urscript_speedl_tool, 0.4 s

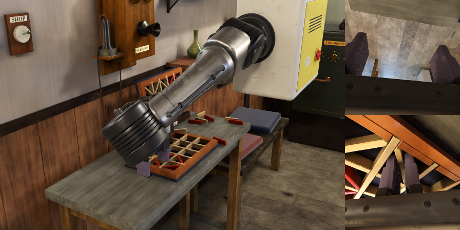R -47 638 1361, 0 100 0, -24 0 97, 11. L -58 529 999, 1 100 1, 52 -1 85, 94. Camera 668, 0 35 94, 100 1 0

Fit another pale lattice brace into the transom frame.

speedl(in_tool([-0.002, 0.002, -0.044, 0.00, 0.00, 0.00]), a=5) # right
rq_move(226) # right
speedl(in_tool([0.000, 0.000, 0.000, 0.00, 0.00, 0.00]), a=5) # left
rq_move(0) # left
